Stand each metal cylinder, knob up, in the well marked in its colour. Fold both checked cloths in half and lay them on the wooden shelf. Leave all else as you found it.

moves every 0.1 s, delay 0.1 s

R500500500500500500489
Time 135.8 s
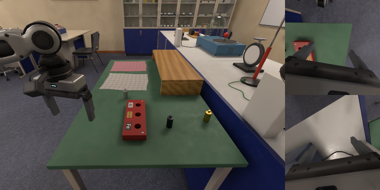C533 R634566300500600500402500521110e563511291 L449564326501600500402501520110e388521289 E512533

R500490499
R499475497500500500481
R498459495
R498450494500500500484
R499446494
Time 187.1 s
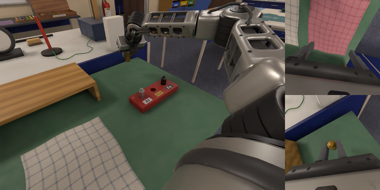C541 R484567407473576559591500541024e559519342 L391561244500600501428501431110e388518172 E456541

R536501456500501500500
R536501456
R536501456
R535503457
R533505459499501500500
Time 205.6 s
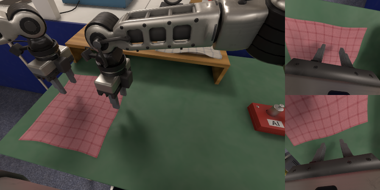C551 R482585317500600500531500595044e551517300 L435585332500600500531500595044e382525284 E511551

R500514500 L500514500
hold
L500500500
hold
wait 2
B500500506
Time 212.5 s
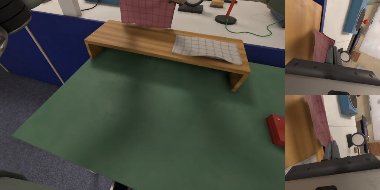C551 R529538405491561579521424561002e566512298 L482537421518564575521423561002e435516320 E511551

R491526475489503500500 L490526476489500503500
R491524473490503499500 L491525474492500502500
R491524473491504498500 L490524473493501501500e474504494
R490524473492504497500e502498499 L490525473493501501500e475505494
R490524473492504497500 L490524473493501501500e477507493
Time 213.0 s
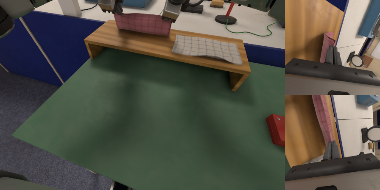C551 R524551392496574567525436573002e569512298 L477550408516576563525436572002e426519318 E511551

R491523473492504497500 L491524473493501501500
R491525472492504497500 L491524473493501501500
R491523473492504497500 L491524474494501501500
R491521476493504498500 L491521476494501501500
R492518480494503498500 L493517480495501501500
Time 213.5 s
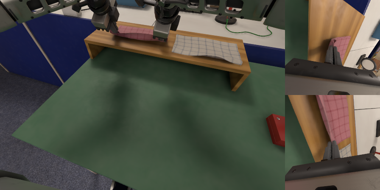C551 R519563378505583556527445579002e569513298 L472563394515583554527444579002e414523314 E511551

R496511488 L496510488
R499503495498501499500
L500501500499500500500
hold
hold
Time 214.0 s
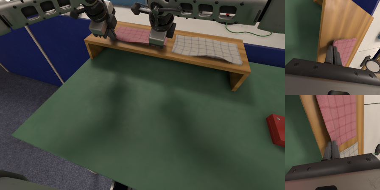C551 R517567373508585552528448580002e568513298 L470567390515585550528448580002e410525312 E511551

R500500500500500501520 L500500499500500500520
R499498497500499501529 L500498497500500500529
R496490489 L497490490
R494483480500500500509 L494482481500500500509
R501478473499501500500 L491477474499500500500
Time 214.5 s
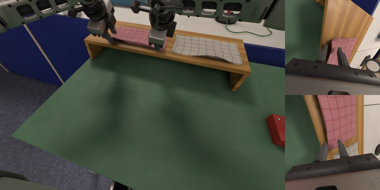C551 R516564370506585552528448581040e569512297 L469564386515585550528448580040e409524311 E511551

R512480468498501500504 L490480470498500501504e482488487
R527486466496500500500 L490486469497500501500
R539492465495500499504 L491492469495500501504
R546496465494501499500 L491496471495500501500
R547497466494501500504 L492497471495500501504
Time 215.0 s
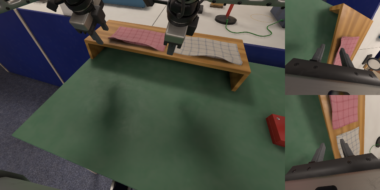C551 R528556353508587548528452583048e584505291 L464556371514588546529452583048e400520304 E511551

R546497465494501500500 L491497471495500501500
R546497465494501500504e540496468 L491497471495501502504
R546497465494501500500 L491497471495501502500
R547497465494501499504 L491496471495500501504
R547497465494501499500 L491496471495500501500
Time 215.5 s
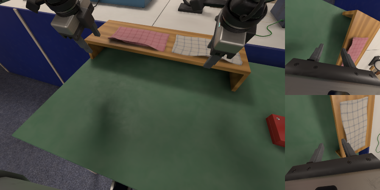C551 R553555334508592539530460587060e606504275 L459555355512592538531460586060e393520298 E511551

R547496465495501500504 L491496470495500501504
R546496465495501500500 L491496470495500501500
R544497467494501499500 L492497472495500501500
R537498473495501499500 L493498477495500501500
R527498480496501500500 L495498483496500501500
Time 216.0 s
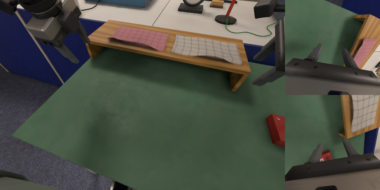C551 R576553316509595530531468590064e622509253 L455553340510595530531468590064e387519292 E511551

R515499489 L497498491
R505500496499500499503 L498500498500500500503
L500501500500500500500
hold
hold
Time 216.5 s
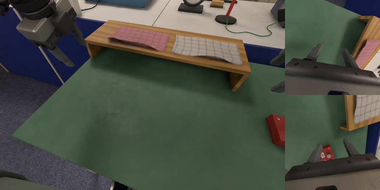C551 R582552312510595528531470590067e626511245 L454552336510595528531470590067e386519290 E511551

hold
hold
hold
hold
hold
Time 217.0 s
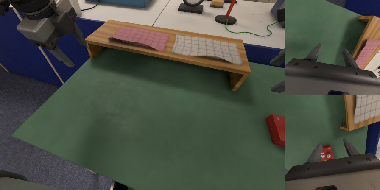C551 R582552312510595528532470590067e626511245 L454552336510596528531470590067e386519290 E511551

hold
hold
hold
hold
hold
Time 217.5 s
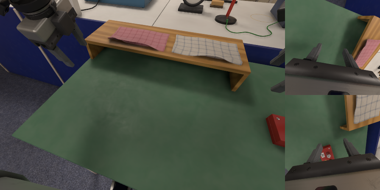C551 R582552312510595528532470590067e626511245 L454552336510596528531470590067e386519290 E511551

done
